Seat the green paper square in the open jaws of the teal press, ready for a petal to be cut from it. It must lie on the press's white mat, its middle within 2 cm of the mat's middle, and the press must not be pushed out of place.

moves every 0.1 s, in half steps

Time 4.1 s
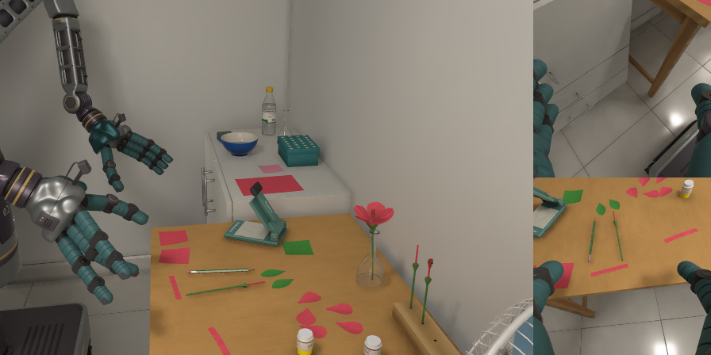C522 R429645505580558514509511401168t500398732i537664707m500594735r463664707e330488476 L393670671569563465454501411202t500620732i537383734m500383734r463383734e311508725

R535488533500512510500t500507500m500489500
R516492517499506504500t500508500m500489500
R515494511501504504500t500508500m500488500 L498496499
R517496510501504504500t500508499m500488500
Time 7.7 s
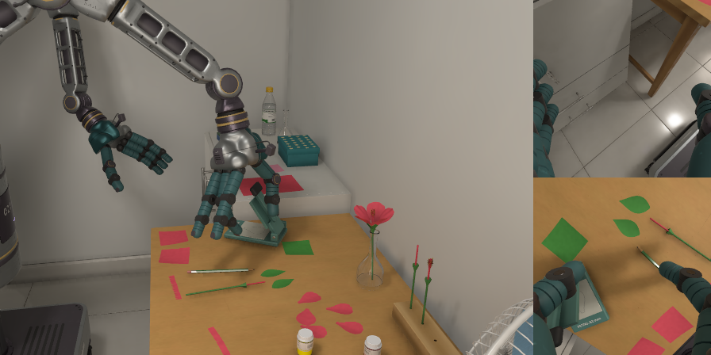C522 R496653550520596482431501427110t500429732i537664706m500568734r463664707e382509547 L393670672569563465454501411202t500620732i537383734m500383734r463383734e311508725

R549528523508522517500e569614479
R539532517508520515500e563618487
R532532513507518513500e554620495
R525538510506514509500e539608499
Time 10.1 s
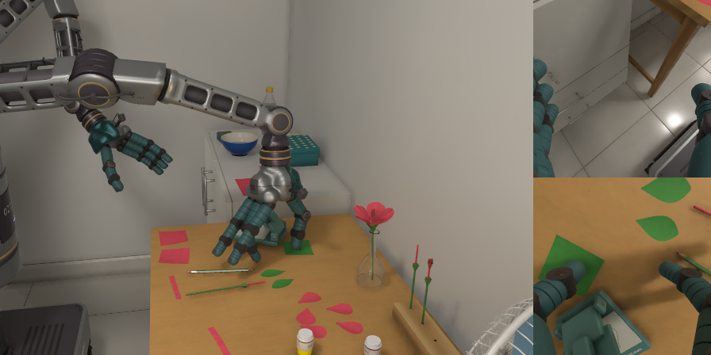C522 R510679556503599485420494441109t500430732i537664706m500568734r463664707e403561544 L393670671569563465454501411202t500620732i537383734m500383734r463383734e311508725

R497510497
R495512497
Rt500498500
Rt500497500
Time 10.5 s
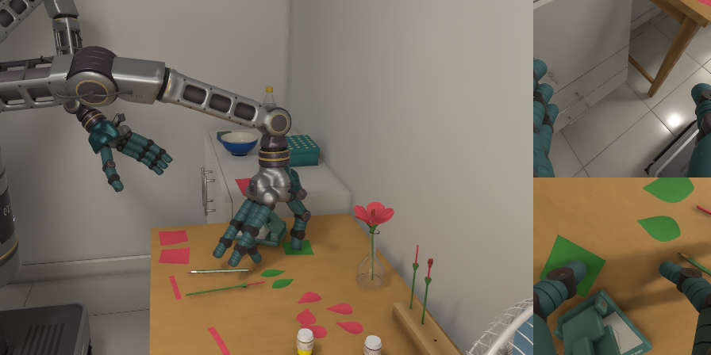C522 R510679556505599486420495441108t500432732i537664706m500568734r463664707e402560542 L393670671569563465454501411202t500620732i537383734m500383734r463383734e311508725

hold
hold
R493506487t500496501
R492506477
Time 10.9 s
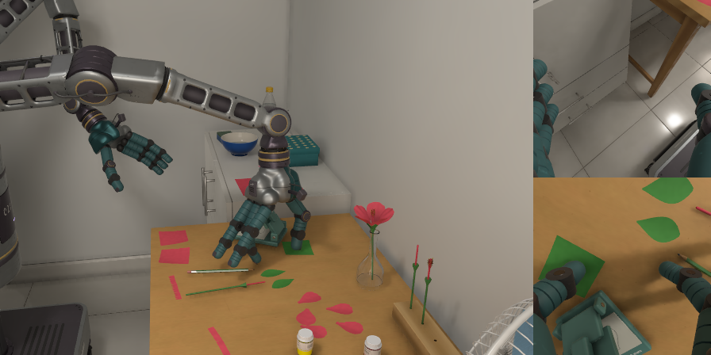C522 R510679555505599486420495441110t500429732i537664706m500568734r463664707e402559542 L393670672569563465454501411202t500620732i537383734m500383734r463383734e311508725

R490504465t500496501
R485506456
R480506453t500501500
R475506457t500503500
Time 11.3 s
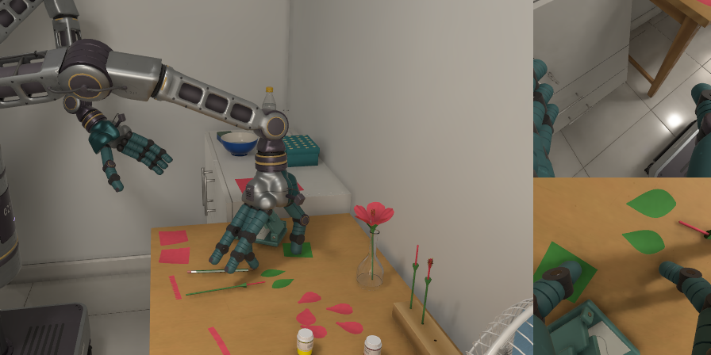C522 R508679548505599486420496441115t500424732i537664706m500568734r463664707e401555536 L393670671569563465453501411202t500620732i537383734m500383734r463383734e311508725

R468504460t500505500
R463504468t500506500
R459504475t500506500
R458504479t500507500
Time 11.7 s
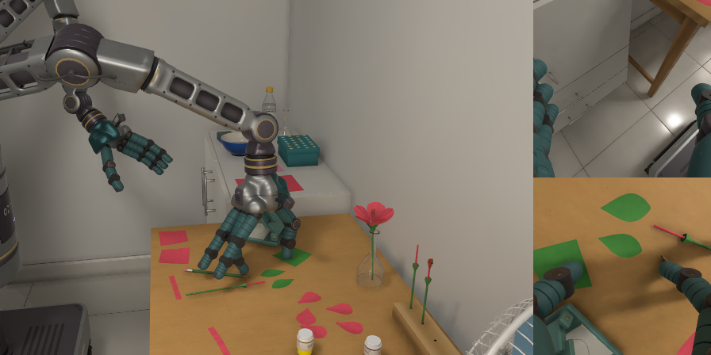C522 R501679542505599486419496441112t500427732i537664706m500567734r463664707e399546528 L393670671569563465453501412202t500620732i537383734m500383734r463383734e311508725

R463504484
R471502491m500497500
R482492494t500508500m500491500
R493482498t500512500m500488500
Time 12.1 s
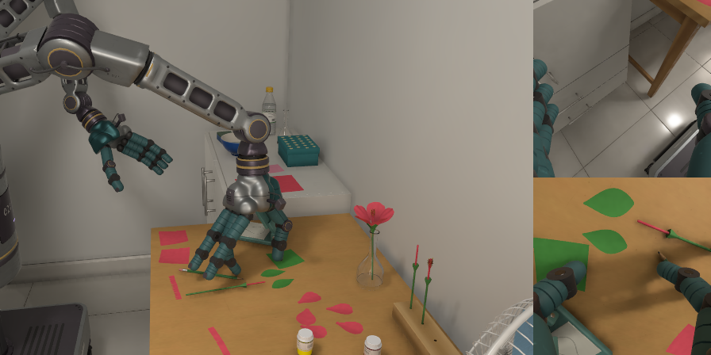C522 R496678541504599485419495441101t500433732i537664706m500562734r463664707e397541525 L393670671569563465453501411202t500620732i537383734m500383734r463383734e311508725

R502474501501504504500t500512500m500488500
R506470507505510503500t500512500m500488499
R517472512507514502500t500512497m500489494
R530476524509516502500t500510494m500495500
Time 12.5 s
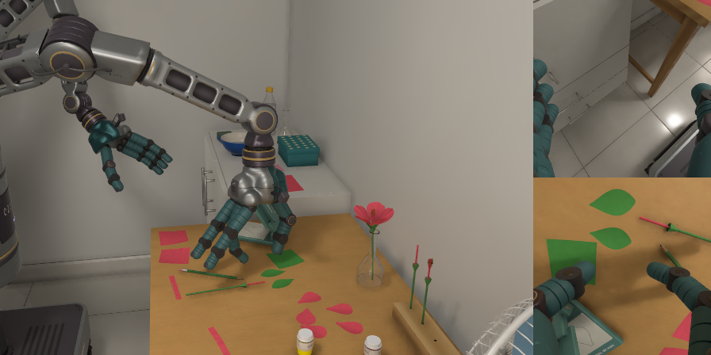C522 R500673543501599489415495448072t500447730i537664706m500547731r463664707e397542526 L393670671569563465454501411202t500620732i537383734m500383734r463383734e311508725

R538484530509514502500t500504499m500497496
R541492531508514500500t500501500m500499499
R539500532508516500500t500503501i500497503m500494497r500498502
R536504530508518498500t500502497i500501500m500500499r500500499e520592538
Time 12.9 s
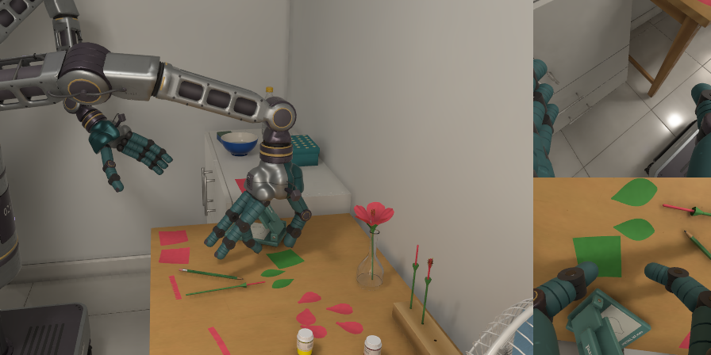C522 R508671550498600496409497458065t500451729i537663707m500544729r463663707e402556533 L393670671569563465454501411202t500620732i537383734m500383734r463383734e311508725

R526508521508514498500t500502500i500499501m500497500r500499500e510578524
R512510505505510497500t500504499i500495504m500495499r500497503e506546507
R502506500503506497500t500500498i500500499m500502499r500502499e502524500
Ri500506495m500503499
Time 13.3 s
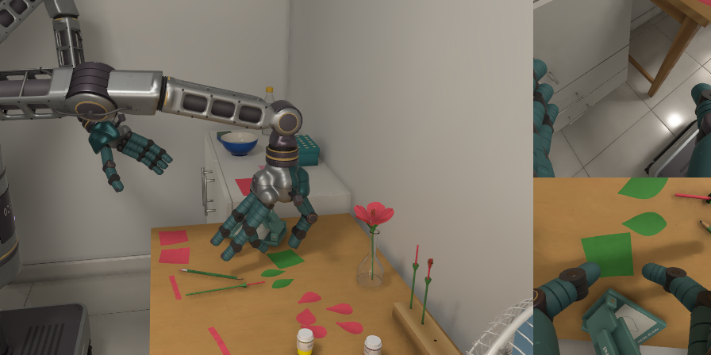C522 R511674553498600500406498465061t500454727i537656714m500543728r463663707e403567536 L393670671569563465454501411202t500620732i537383734m500383734r463383734e311508725

Rt500498498i500511491
R498496499i500506494
Ri500502498
R498498499
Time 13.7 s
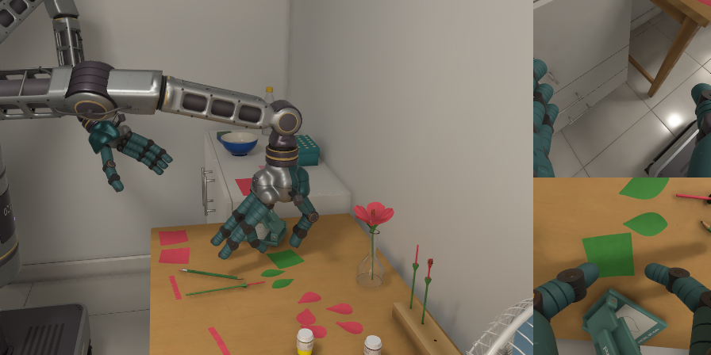C522 R511673553499600499407499465065t500452726i537664707m500545728r463663708e403566535 L393670671569563465454501411202t500620732i537383734m500383734r463383734e311508725

R505502503498504499500
R510506506495510497500
R509514510493516498500
R508518508493516496500
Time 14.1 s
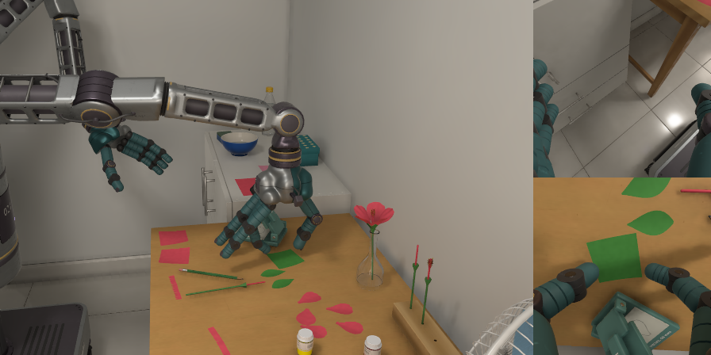C522 R514676554500600497404499473065t500452726i537664707m500545728r463663708e404573541 L393670671569563465454501411202t500620732i537383734m500383734r463383734e311508725

R503518505495510497500
R499512502498504499500
R496512501
R496510499
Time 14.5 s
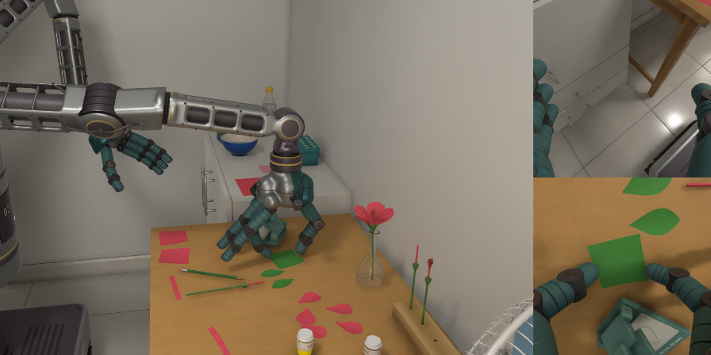C522 R515680554500600495403499476065t500452726i537664707m500545728r463663708e404581548 L393670671569563465454501411202t500620732i537383734m500383734r463383734e311508725

R493510498
R492508500
R494504499
Re500506502
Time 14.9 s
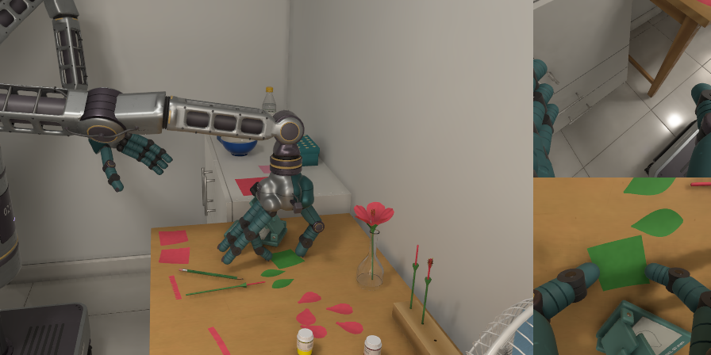C522 R515681555501600495403500476064t500453725i537664707m500545728r463663708e403584550 L393670671569563465454501411202t500620732i537383734m500383734r463383734e311508725

R491500498e500502500
Rt500498501e500500498
hold
R489500498
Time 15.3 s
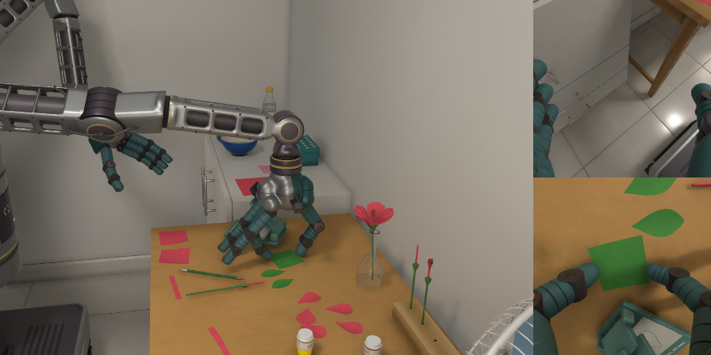C522 R516681555501600495403500476064t500453725i537664707m500545728r463663708e403584549 L393670671569563465454501411202t500620732i537383734m500383734r463383734e311508725

R489504498t500497501
R489506498t500500497m500498496e499522513
R487508499t500501500i500499501m500496499r500500499e497514505
R487510499t500504499i500493506m500493499r500496503e501500496
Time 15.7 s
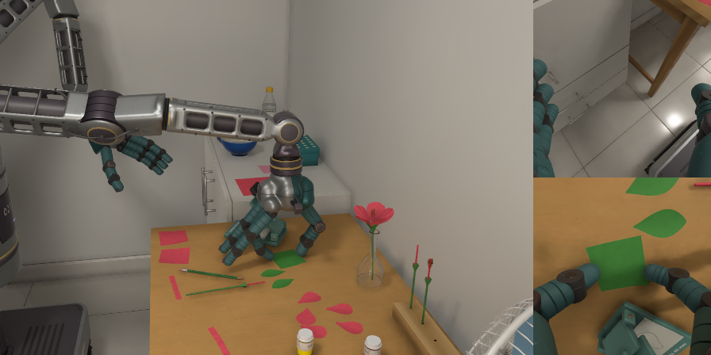C522 R516682555502600495403500476060t500454724i537663707m500543726r463660710e403586550 L393670671569563465454501411202t500620732i537383734m500383734r463383734e311508725

R485508497t500506499i500490508m500491498r500491508
R485510496t500505498i500490508r500491507
R483512496i500490508r500492506e497526513
R481512496i500490507r500492506e496532519
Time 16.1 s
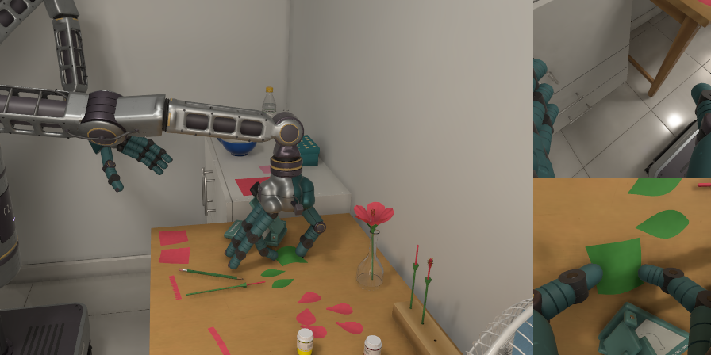C522 R517682555502600496403501476049t500458722i537651717m500535724r463648720e403587551 L393670672569563465454501411202t500620732i537383734m500383734r463383734e311508725

R481514496i500489507r500491506e500508500
Ri500489507m500499499r500494504e503478477
R479514497t500501499i500489507m500499498r500497502
R479516497t500502498i500489506m500499497r500496503e494530516
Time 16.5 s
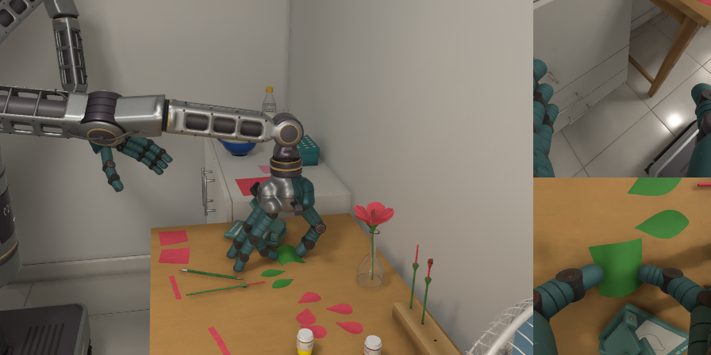C522 R516683554502600495403501476046t500459720i537637726m500534722r463643723e403587551 L393670671569563465454501411202t500620732i537383734m500383734r463383734e311508725

R481516496t500502498i500490505m500499497e497514503
R485516497t500502498m500500497r500498501e504474472
Rt500501498i500491504e504474472
R493514498t500501498i500492504m500500498r500501499
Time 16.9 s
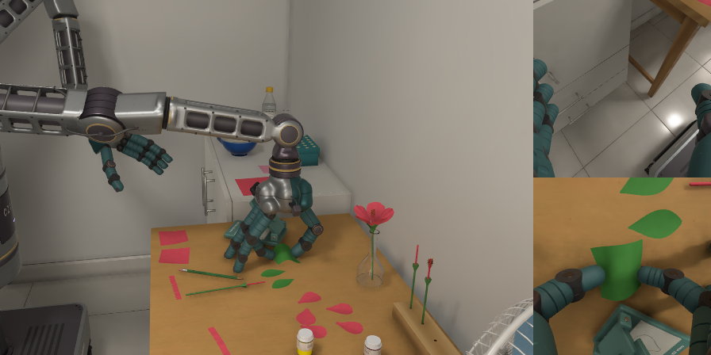C522 R514683554499600494403498476043t500461716i537630730m500533719r463641724e404584549 L393670672569563465454501411202t500620732i537383734m500383734r463383734e310508725

R498512499501500498500m500499498r500496502
R502512500t500500499r500495503
Rm500500498r500494503
Rt500500498m500500498r500494503
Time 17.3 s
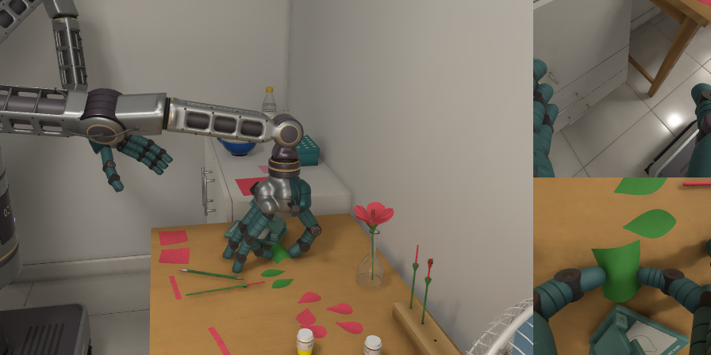C522 R512683554498600493403496476042t500462715i537626731m500532717r463638726e403585550 L393670671569563465454501411202t500620732i537383734m500383734r463383734e310508724

hold
Rm500501499r500493504
R511512502t500499499i500501500m500503499r500494503
R511514502i500506497r500497501e499502488
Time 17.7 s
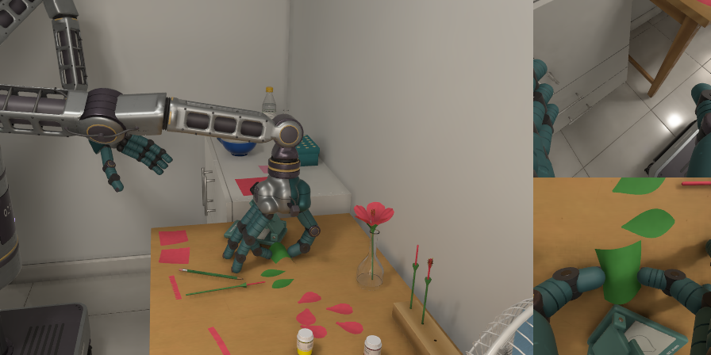C522 R512684554497600493403496476044t500462712i537628731m500534715r463636727e403585549 L393670671569563465454501411202t500620732i537383734m500383734r463383734e310508724

R513516501t500499498i500509495m500502498r500500499e500516498
R515516501i500511494r500504498e500514498
R516516498i500510494m500501498r500505497e501502487
Rt500500499i500509495r500505497e502490481
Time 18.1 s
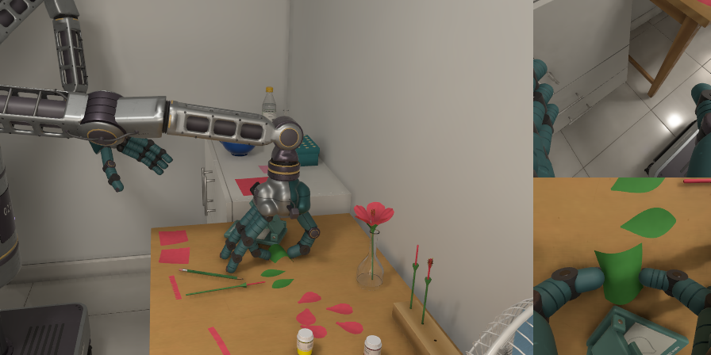C522 R512685554497600494403496476046t500461711i537640724m500535713r463644722e403586550 L393670672569563465454501411202t500620732i537383734m500383734r463383734e311508725

R516508498t500500499i500508495r500504498
R514502499t500500499i500506496m500500499r500503498
R514496499i500505497r500502499
R512488497i500504498m500500499r500501499e499510506
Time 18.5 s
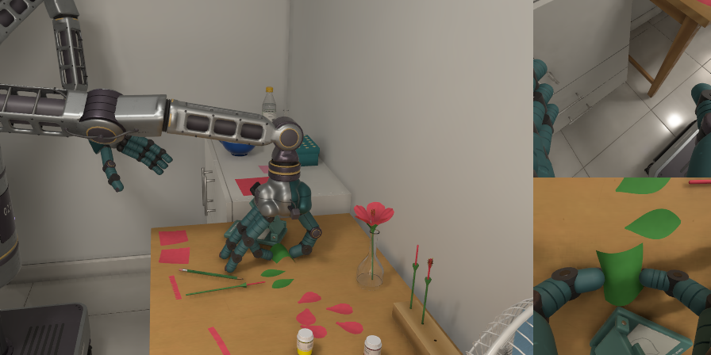C522 R513685554499600495403498476045t500461709i537649719m500535712r463650718e403585548 L393670671569563465454501411202t500620732i537383734m500383734r463383734e311508725

R508478498t500501498i500503498m500499498e499514515
R504470499r500501499e499498506
R498464500t500503498i500501499m500497498e502474489
R494460499i500502498r500502498e502464483
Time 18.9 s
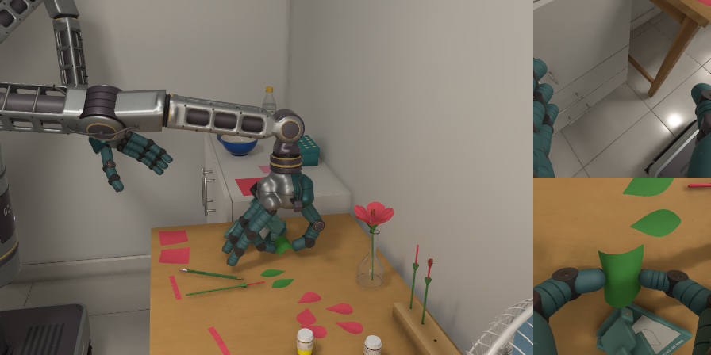C522 R515679554500600494403499476042t500463708i537650718m500533710r463651717e404583549 L393670671569563465453501411202t500620732i537383734m500383734r463383734e311508725

R491458498t500501500i500503498m500499500r500503498e501468485
R493462498i500504497r500504497
R491478498i500504497r500504497
R491492498i500504497r500503497
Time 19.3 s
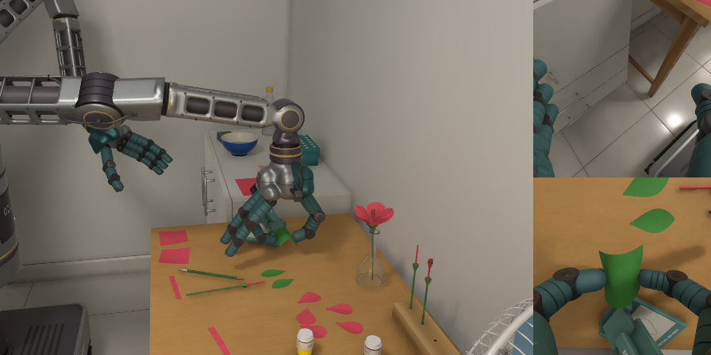C522 R515674554501600494403500476041t500464708i537655714m500533710r463655714e404574544 L393670671569563465454501411202t500620732i537383734m500383734r463383734e311508725

Rr500503497
Ri500503498r500503498
Ri500502498r500503498
hold
R489484498498498500500i500501499
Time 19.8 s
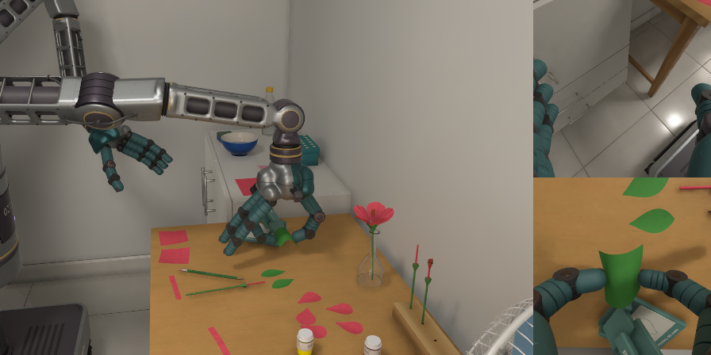C522 R515674554501600495403500476041t500464708i537658712m500533710r463659711e404574544 L393670671569563465454501411202t500620732i537383734m500383734r463383734e311508725

R485466497498496500500r500501499
R479440499496492499500i500501499
R471420501493488498500
R463412509491484498500i500501499
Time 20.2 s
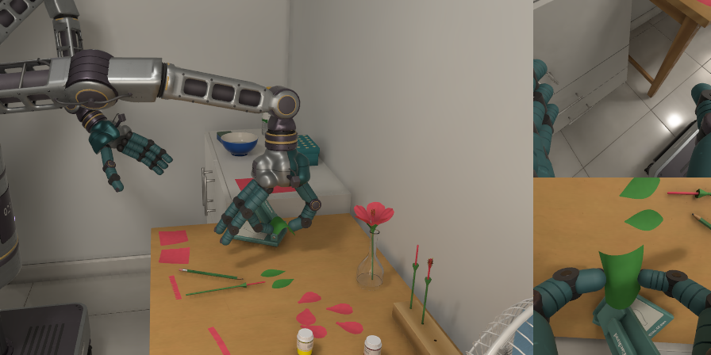C522 R512663554503599490405500470041t500464708i537659711m500533710r463659710e402557537 L393670671569563465453501411202t500620732i537383734m500383734r463383734e310508725

R459414518491484498500
R458424529491484498500
R454432538491482498500
R448444548489480498500
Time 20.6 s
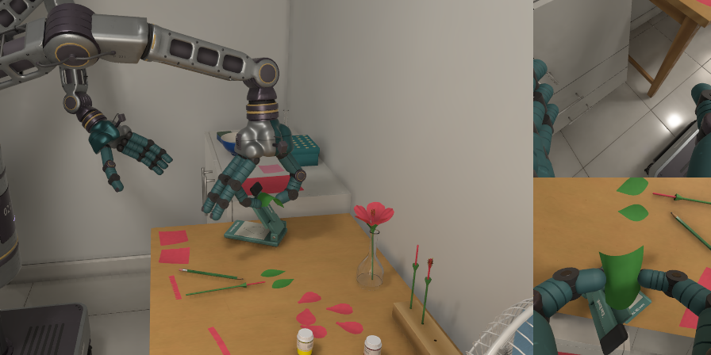C522 R503647560509598483409501458041t500464708i537660710m500533710r463660710e395534532 L393670671569563465453501412202t500620732i537383734m500383734r463383734e311508725

R443454555489480498500
R443470563489480498500
R444484567489480498500e483462539
R447502570489478497500
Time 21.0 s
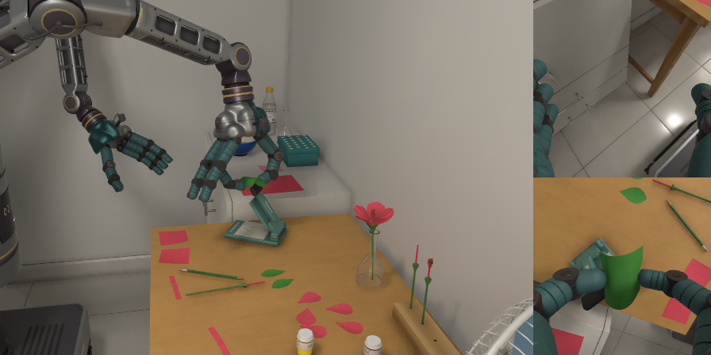C522 R491641573516596477417500444041t500464708i537660710m500533710r463660710e388519535 L393670671569563465453501412202t500620732i537383734m500383734r463383734e311508725

R450514572488478495500
R454530567488478495500
R460542563490478492500
R471558552490478492500
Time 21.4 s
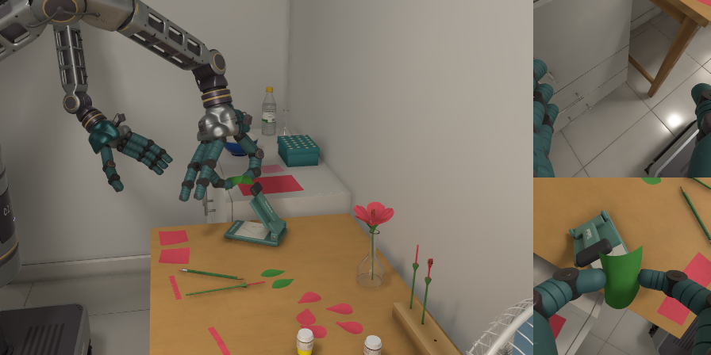C522 R483646586525593472427499431041t500464708i537660710m500533710r463660710e386515544 L393670672569563465454501411202t500620732i537383734m500383734r463383734e311508725

R483568541489478490500
R494578528492478492500 L500496498
R505580513494478491500
R510564500498484492500
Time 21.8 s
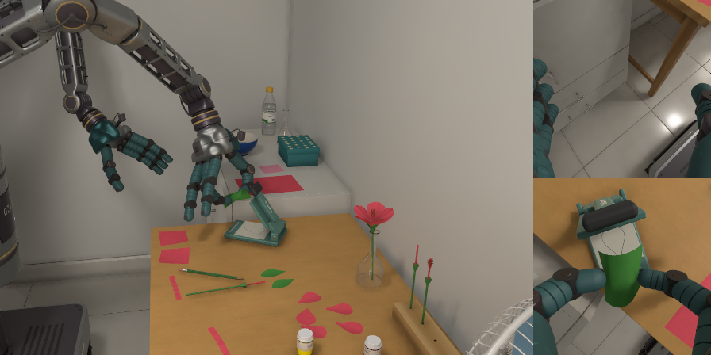C522 R481664595537588470441497419041t500464708i537660710m500533710r463660710e389520553 L393670672569563465454501411202t500620732i537383734m500383734r463383734e311508725

R509540496501490494500
R505516495501494496500
hold
hold
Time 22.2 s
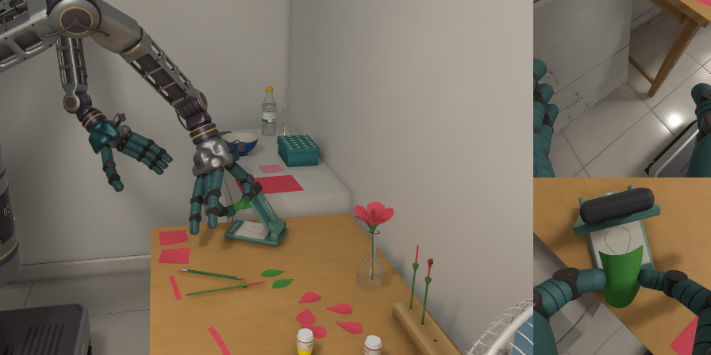C522 R483670594541586471445498416041t500464708i537660710m500533710r463660710e390523554 L393670672569563465454501411202t500620732i537383734m500383734r463383734e310508725

R498496499
hold
hold
R499496496
R499494494
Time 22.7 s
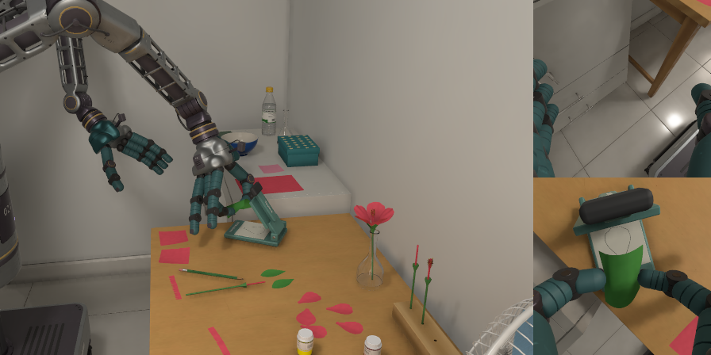C522 R483670594541587472445499416041t500464708i537660710m500533710r463660710e390523554 L393670672569563465454501411202t500620732i537383734m500383734r463383734e311508725

hold
hold
R500496498
R507498494
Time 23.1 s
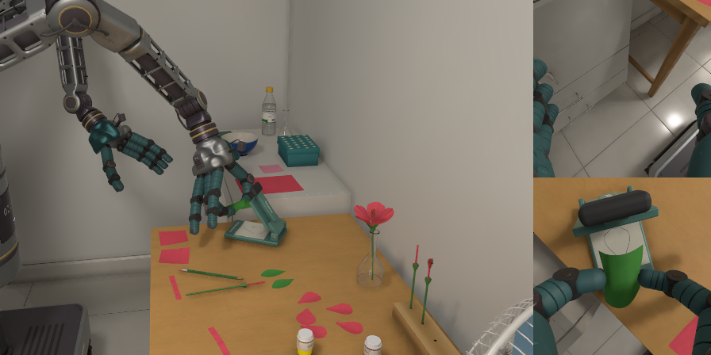C522 R483670594541587472445499416041t500464708i537660710m500533710r463660710e389522554 L393670672569563465454501411202t500620732i537383734m500383734r463383734e311508725

R516500490
R525504484
R533510482
R531520482
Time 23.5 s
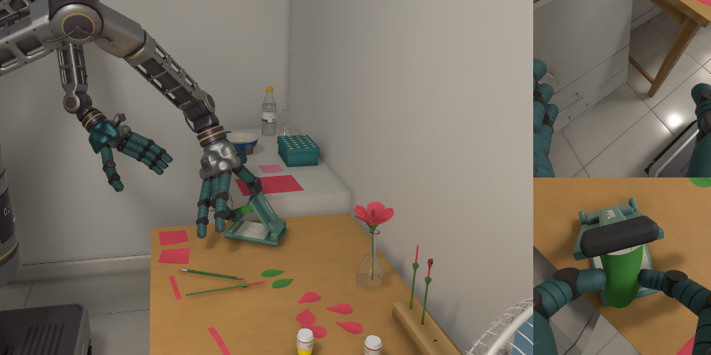C522 R489672591541587471445498416041t500464708i537660710m500533710r463660710e391526553 L393670672569563465454501411202t500620732i537383734m500383734r463383734e311508725

R525526486
R516526490
R507526494
R503518495
